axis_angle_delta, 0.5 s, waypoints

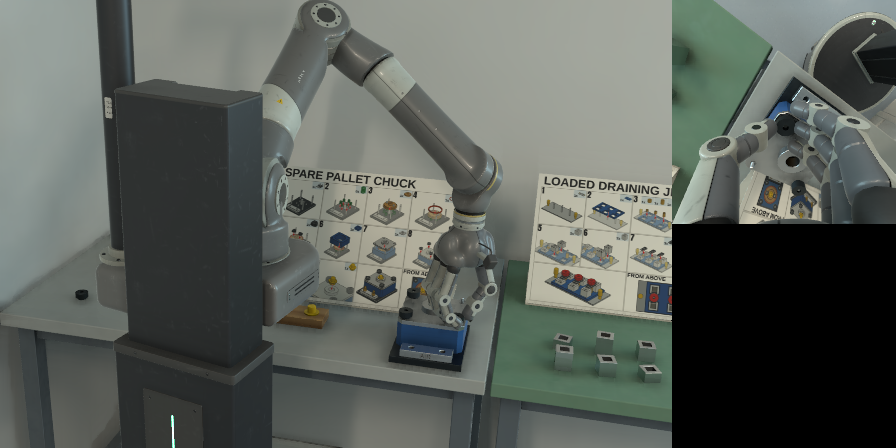R 367 -288 850, -2 2 -100, -70 72 3, 22, tips 0 -21 176, 30 16 177, 0 24 179, -30 17 177. Base. Camera -1125 -732 1575, 85 41 -34, 44 -90 3

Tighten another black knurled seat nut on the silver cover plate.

position: 0.0 0.1 0.1; rotation: 0.03 0.08 1.00 2.5; gripper: 2.6; thumb: 0.0 -0.3 0.0; index: 0.0 0.3 0.0; middle: 0.0 0.3 0.0; ring: 0.0 0.3 0.0
base: 0.0 0.0 0.0
